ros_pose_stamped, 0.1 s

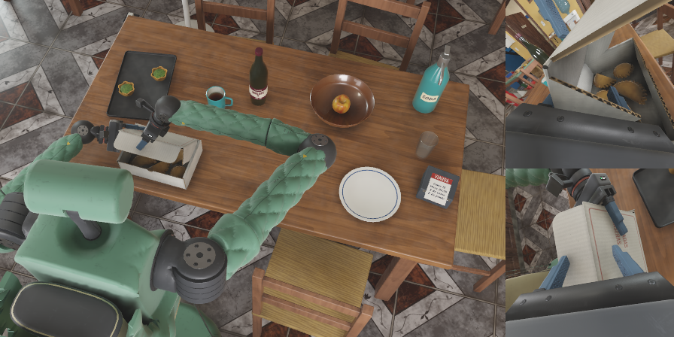R 586 161 216, -11 51 -85, 99 -2 -14, 80. L 629 209 122, 28 -92 -26, -72 -3 -69, 69. Base. Camera -309 -484 1809, 48 13 -87, 27 -96 0
right_pose: {position: {x: 0.5862, y: 0.1607, z: 0.2160}, orientation: {x: -0.699, y: -0.662, z: -0.140, w: 0.231}}
right_gripper: {position: 0.0800}
left_pose: {position: {x: 0.6291, y: 0.2088, z: 0.1221}, orientation: {x: 0.406, y: -0.682, z: 0.591, w: 0.145}}
left_gripper: {position: 0.0692}
base: {forward: 0.0000, left: 0.0000, turn_left: 0.000}

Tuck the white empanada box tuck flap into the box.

right_pose: {position: {x: 0.5918, y: 0.1604, z: 0.1968}, orientation: {x: -0.690, y: -0.675, z: -0.177, w: 0.191}}
right_gripper: {position: 0.0803}
left_pose: {position: {x: 0.6303, y: 0.2094, z: 0.1229}, orientation: {x: 0.415, y: -0.681, z: 0.583, w: 0.155}}
left_gripper: {position: 0.0593}
